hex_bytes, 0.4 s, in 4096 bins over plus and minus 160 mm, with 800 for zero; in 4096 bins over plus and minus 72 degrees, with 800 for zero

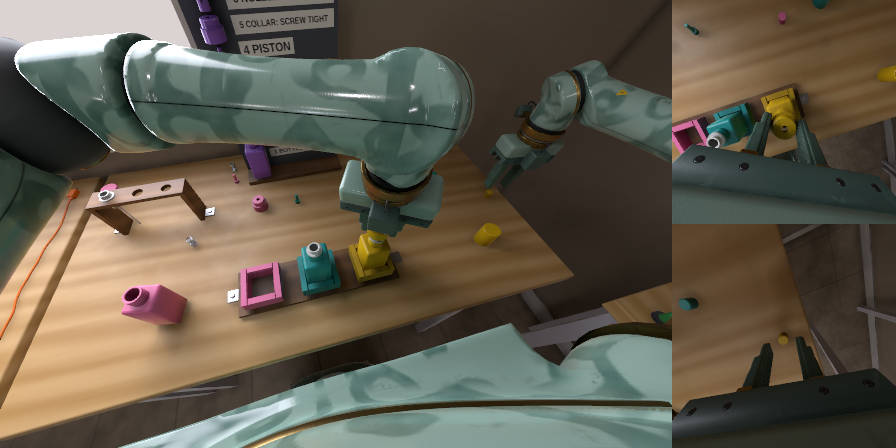R 399 395 400, -1 100 0, 99 1 10, 33. L 70 296 203, 7 98 19, 96 -1 -28, 35. Base. Camera 444, 0 82 57, 100 0 0

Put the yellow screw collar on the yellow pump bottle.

800800800800800800B347D78028D3800800800FFE800800800
